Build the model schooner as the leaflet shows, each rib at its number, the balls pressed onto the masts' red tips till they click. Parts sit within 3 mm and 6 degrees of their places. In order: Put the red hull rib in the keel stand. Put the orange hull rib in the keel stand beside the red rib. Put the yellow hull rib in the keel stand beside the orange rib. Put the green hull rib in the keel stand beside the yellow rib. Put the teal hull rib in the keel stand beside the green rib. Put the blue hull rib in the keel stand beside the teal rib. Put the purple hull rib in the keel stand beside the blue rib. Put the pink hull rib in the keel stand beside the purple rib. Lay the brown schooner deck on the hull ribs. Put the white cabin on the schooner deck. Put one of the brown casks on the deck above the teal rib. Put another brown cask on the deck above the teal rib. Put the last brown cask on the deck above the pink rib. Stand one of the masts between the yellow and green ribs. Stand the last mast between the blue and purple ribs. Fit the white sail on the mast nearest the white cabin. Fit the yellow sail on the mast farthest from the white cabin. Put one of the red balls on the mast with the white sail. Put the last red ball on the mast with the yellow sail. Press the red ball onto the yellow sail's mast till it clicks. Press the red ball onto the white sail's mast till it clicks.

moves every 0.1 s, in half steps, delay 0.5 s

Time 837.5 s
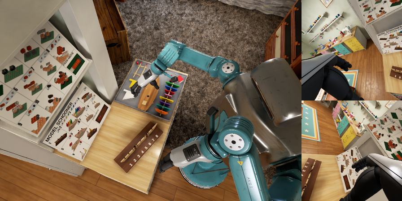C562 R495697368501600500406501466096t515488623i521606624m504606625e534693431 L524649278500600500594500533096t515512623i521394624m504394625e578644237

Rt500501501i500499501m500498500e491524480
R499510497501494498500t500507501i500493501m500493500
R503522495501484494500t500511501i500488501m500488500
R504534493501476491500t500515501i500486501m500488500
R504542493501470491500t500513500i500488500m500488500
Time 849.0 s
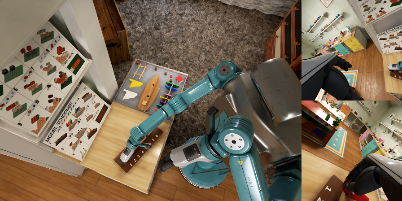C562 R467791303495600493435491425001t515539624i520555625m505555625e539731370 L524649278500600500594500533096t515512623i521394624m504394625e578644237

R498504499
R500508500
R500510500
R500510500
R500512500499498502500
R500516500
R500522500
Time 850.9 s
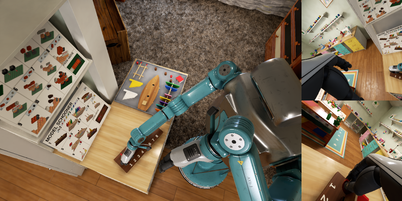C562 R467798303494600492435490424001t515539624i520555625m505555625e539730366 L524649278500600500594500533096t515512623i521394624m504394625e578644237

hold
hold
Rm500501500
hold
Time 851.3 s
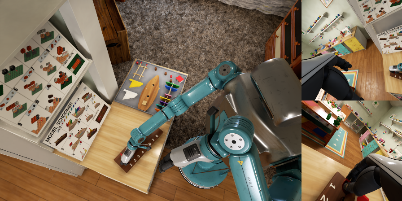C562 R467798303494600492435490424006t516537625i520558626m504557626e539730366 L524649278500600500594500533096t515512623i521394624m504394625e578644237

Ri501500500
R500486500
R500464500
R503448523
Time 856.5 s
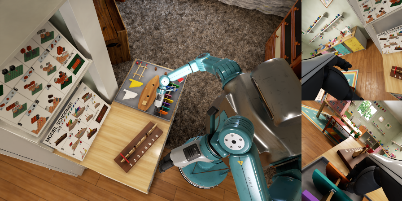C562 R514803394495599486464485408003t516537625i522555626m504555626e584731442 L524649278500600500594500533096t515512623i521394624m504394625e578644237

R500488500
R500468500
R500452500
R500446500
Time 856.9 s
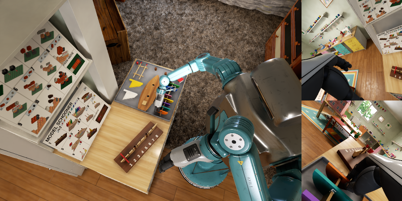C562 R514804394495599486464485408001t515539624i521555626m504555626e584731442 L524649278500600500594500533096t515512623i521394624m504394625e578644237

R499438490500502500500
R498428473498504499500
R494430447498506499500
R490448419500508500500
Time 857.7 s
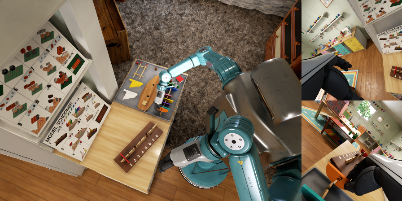C562 R514790392495599486463485408001t515539624i521554625m504555625e585722449 L524649278500600500594500533096t515512623i521394624m504394625e578644237

R468494394499512502500
R458494400499512502500
R445494406499512502500
R434496413500512500500
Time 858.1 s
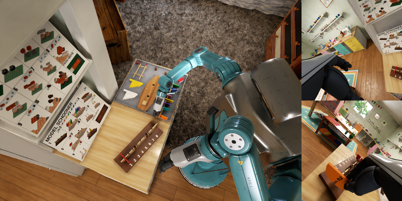C562 R512780375494599487457485411001t515539624i521554625m504555625e577725446 L524649278500600500594500533096t515512623i521394624m504394625e578644237

R423496423500512500500
R414496434500512500500
R409496442499510502500
R405498449499510502500
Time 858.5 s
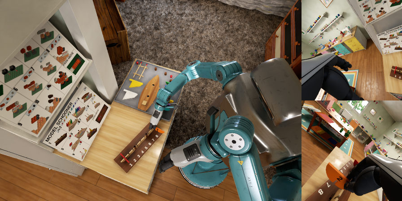C562 R506778350493599487449485415001t515539624i521554625m504555625e569738429 L524649278500600500594500533096t515512623i521394624m504394625e578644237

R402504452499510502500
R402514452499510502500m500495498
R418524462499508502500
R445534476500506500500
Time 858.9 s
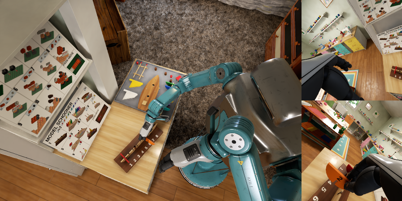C562 R490778333492599488442486420001t515539624i521554625m504555625e557743409 L524649278500600500594500533096t515512623i521394624m504394625e578644237

R471530490
R489518498
hold
hold
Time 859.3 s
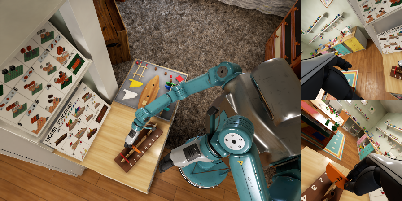C562 R470779322492599488437485424001t515539624i521554625m504555625e544738392 L524649278500600500594500533096t515512623i521394624m504394625e578644237

hold
hold
hold
R500504500504500498500
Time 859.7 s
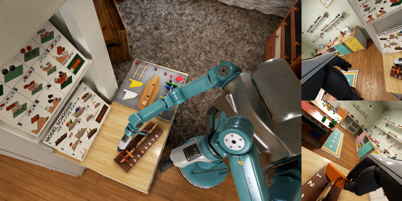C562 R463784318492599488435486426001t515539624i521554625m504555625e540735383 L524649278500600500594500533096t515512623i521394624m504394625e578644237

R500508500508498495500
R501518498507498497500
R501528498
R500528500
R500522500
R500514500
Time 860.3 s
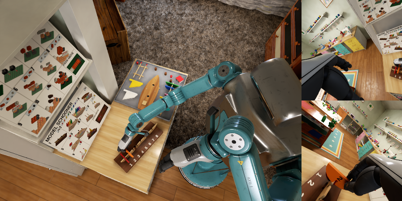C562 R463784319492599489434486426001t515539624i521554625m504555625e540735383 L524649278500600500594500533096t515512623i521394624m504394625e578644237

hold
hold
hold
hold
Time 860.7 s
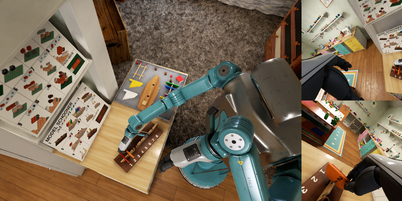C562 R463789319493599492435489425001t515539624i521554625m504555625e539734381 L524649278500600500594500533096t515512623i521394624m504394625e578644237

R500500500499498497500
R500504500
R499508497
R501510498
R500510500
R500514500
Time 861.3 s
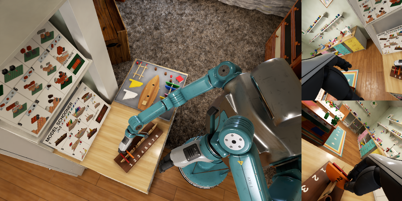C562 R463791319493599492435489425001t515539624i521554625m504555625e539734380 L524649278500600500594500533096t515512623i521394624m504394625e578644237

R500516500
R500522500
R500526500
R500518500
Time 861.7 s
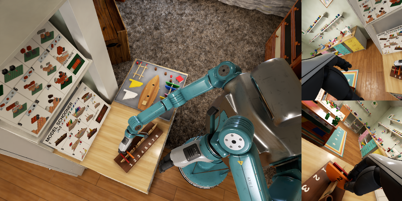C562 R463792318494599492435490424001t515539624i521554625m504555625e539734379 L524649278500600500594500533096t515512623i521394624m504394625e578644237

hold
hold
hold
Rt500508497i500495498m500498499
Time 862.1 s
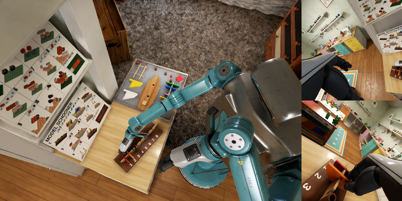C562 R463796318494599492435490424001t515539624i521554625m504555625e539733378 L524649278500600500594500533096t515512623i521394624m504394625e578644237

Rt500499500i500499500m500499500
Ri500501500m500501500
Rt500499500i500502500m500502500
Rt500499500i500502500m500503500
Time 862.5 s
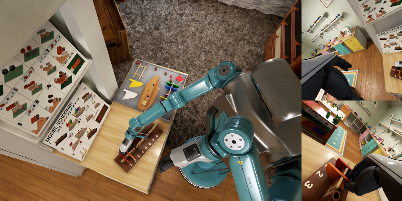C562 R463798318494599492435490424001t515539624i521554625m503555625e539733376 L524649278500600500594500533096t515512623i521394624m504394625e578644237

Rt500498500i500503500m500503500
Rt500496500i500504500m500504500
hold
Rm501502500
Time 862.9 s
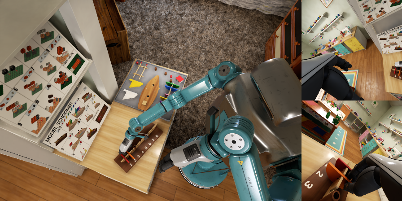C562 R463798318494599492435490424004t515537625i521555626m503555626e539733376 L524649278500600500594500533096t515512623i521394624m504394625e578644237

hold
hold
hold
R500488500
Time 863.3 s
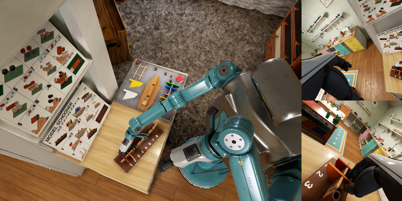C562 R463798318494599492435490424009t515535625i521559626m503559626e539733376 L524649278500600500594500533096t515512623i521394624m504394625e578644237

R500468500
R512456519
R533458550
R548468578500498500500
R557482591499494502500
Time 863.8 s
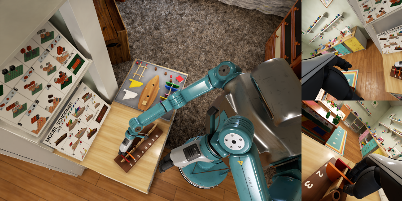C562 R463798318494599492435490424013t515533625i521561626m504561626e539733376 L524649278500600500594500533096t515512623i521394624m504394625e578644237

R558492594498492499500
R559498592498490499500
R559498592498490499500
R558500594500490500500
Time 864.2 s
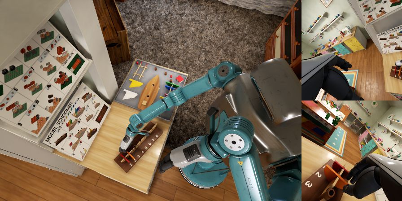C562 R466790323494599492435490424013t515533625i521561626m504561626e541737386 L524649278500600500594500533096t515512623i521394624m504394625e578644237

R558502594500490500500e555484587
R558502594498488499500e557476584
R559502592498488499500
R556502593498490499500
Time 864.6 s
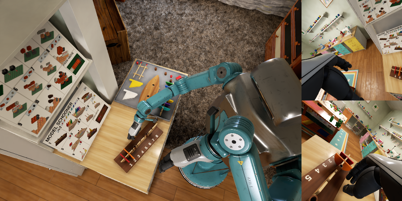C562 R477788342494599491439489421013t515533625i521561626m504561626e552741408 L524649278500600500594500533096t515512623i521394624m504394625e578644237

R559502592500490500500
R559500592500490500500
R557502591498490499500
R556502593498490499500e558462542
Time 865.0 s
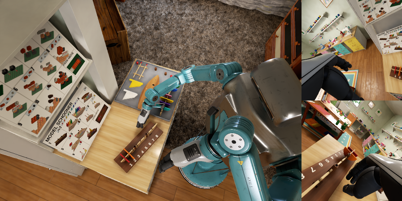C562 R490787362494599490446488417013t515533625i521561626m504561626e563737427 L524649278500600500594500533096t515512623i521394624m504394625e578644237

R558504594500490500500
R559506592500490500500
R557512591500490500500
R555520590500490500500
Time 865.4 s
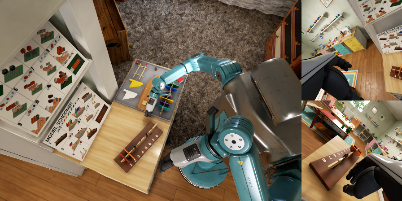C562 R500787379494599489451487414013t515533625i521561626m504561626e575728442 L524649278500600500594500533096t515512623i521394624m504394625e578644237

R548526576500492500500
R535532554
R520528529
R507514511
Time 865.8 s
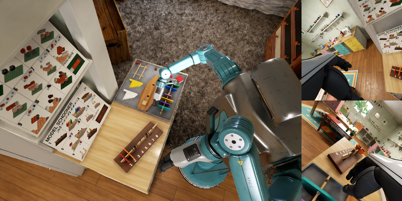C562 R513788401494599487458486410013t515533625i521561626m504561626e587721450 L524649278500600500594500533096t515512623i521394624m504394625e578644237

hold
hold
R499508502
R496516502501498498500
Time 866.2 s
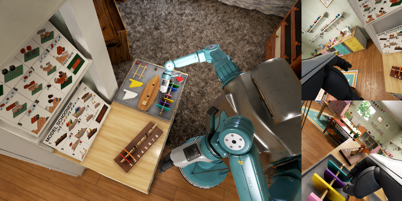C562 R522792415494599486463485408013t515533625i521561626m504561626e596721450 L524649278500600500594500533096t515512623i521394624m504394625e578644237

R497524501
R498526499
R501528498
R500526500
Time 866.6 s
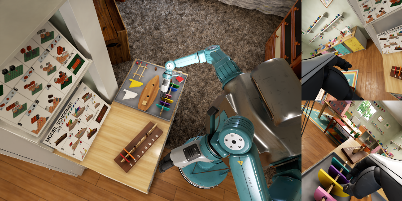C562 R524794418495599486463485408013t515533625i521561626m504561626e597722450 L524649278500600500594500533096t515512623i521394624m504394625e578644237

R500520500
R500512500
R500506500
hold
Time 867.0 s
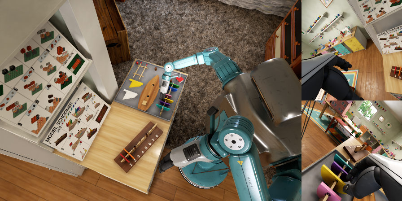C562 R524799418496599487464486408013t515533625i521561626m504561626e595724448 L524649278500600500594500533096t515512623i521394624m504394625e578644237

hold
hold
Rt500506500i500494500m500494500
hold
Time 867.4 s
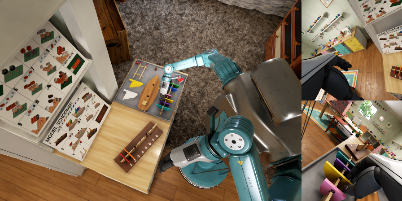C562 R524803418495599487464486408013t515533625i521561626m504561626e594726446 L524649278500600500594500533096t515512623i521394624m504394625e578644237

Rt500506500i500493500m500494500
Rt500506499i500493499m500494499
Rt501504499i500497499m500498499
Rt501510496i499494497m500498498
Rt502516494i499491496m500497498
Rm500496498
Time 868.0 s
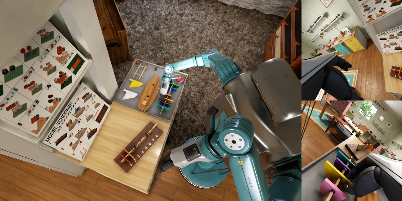C562 R524803418495599487464486408006t515536625i521557626m504557626e594727446 L524649278500600500594500533096t515512623i521394624m504394625e578644237

Ri499490496m500495498
hold
R500488500
R500466500
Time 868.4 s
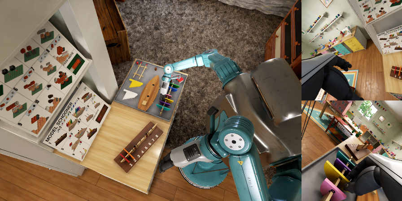C562 R524803418495599487464486408003t515537625i521555626m504555626e594727446 L524649278500600500594500533096t515512623i521394624m504394625e578644237

R500450500
R500446500e510464522
R499438490498502499500
R496428467498504499500
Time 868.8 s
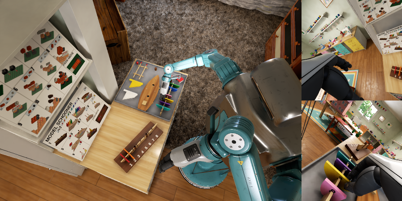C562 R524803418495599487464486408001t515538624i521554625m504555625e594727446 L524649278500600500594500533096t515512623i521394624m504394625e578644237

R494432440500506500500
R492450413500508500500
R488468397500510500500e476484509
R488480389499510502500e458486507
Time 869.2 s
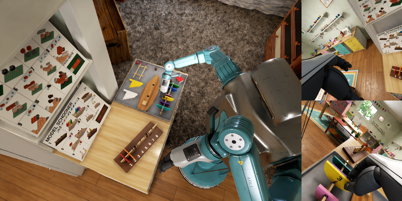C562 R524796418495599487464486408001t515538624i521554625m504555625e596721450 L524649278500600500594500533096t515512623i521394624m504394625e578644237

R486488388497510501500e446496500
R483494389497510501500e442518488
R475496391497510501500e446548470
R467496393499510502500e451574449
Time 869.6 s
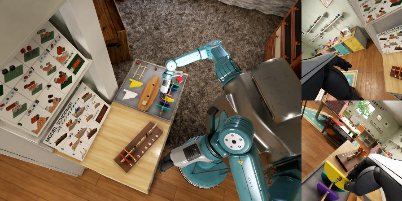C562 R523781407495599487460486409001t515538624i521554625m504555625e597715453 L524649278500600500594500533096t515512623i521394624m504394625e578644237

R456496396499512502500e453588431
R446496400500512500500e449586418
R436496405498510499500e443576409
R427494411499510502500
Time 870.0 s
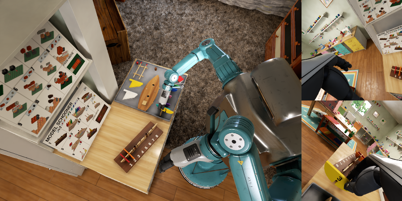C562 R520779386495599487454486412001t515538624i521554625m504555625e586714453 L524649278500600500594500533096t515512623i521394624m504394625e578644237

R422496420499510502500
R415496428499510502500t501515495
R410498432500510500500
R408498435500510500500
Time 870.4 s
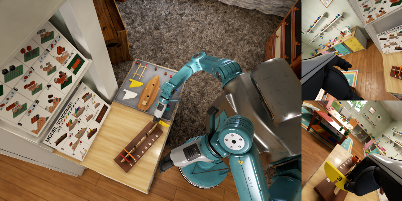C562 R513778364493599488448486416001t515538624i521554625m504555625e576731440 L524649278500600500594500533096t515512623i521394624m504394625e578644237

R406504438499510502500
R408512439499508502500
R423524449499506502500
R446534465499504502500
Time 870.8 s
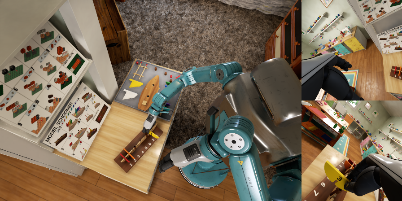C562 R495777344492599488441486420001t515538624i521554625m504555625e562741420 L524649278500600500594500533096t515512623i521394624m504394625e578644237

R470532484
R489518495
hold
hold
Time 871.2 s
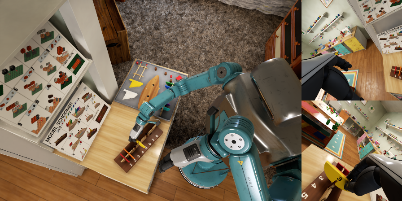C562 R476778330492599488436486424001t514539624i521554625m504555625e549740401 L524649278500600500594500533096t515512623i521394624m504394625e578644237

hold
hold
hold
R500504500504502498500
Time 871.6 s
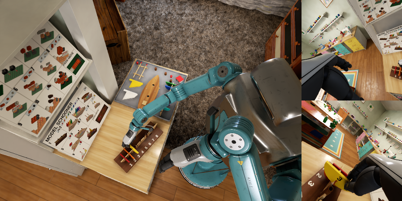C562 R468784325491599488435485425001t514539624i521554625m504555625e544739392 L524649278500600500594500533096t515512623i521394624m504394625e578644237

R500508500509502494500
R498518499
R498528499
R500530500
R502524501
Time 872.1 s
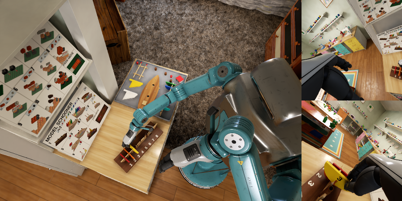C562 R469784325491599488435485426001t514539624i521554625m504555625e545739392 L524649278500600500594500533096t515512623i521394624m504394625e578644237

R500514500
hold
hold
hold
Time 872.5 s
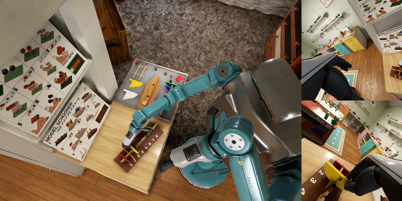C562 R468788325494599492434490426001t514539624i521554625m504555625e544738390 L524649278500600500594500533096t515512623i521394624m504394625e578644237

hold
R500500500500498500500
R500504500
R500508500
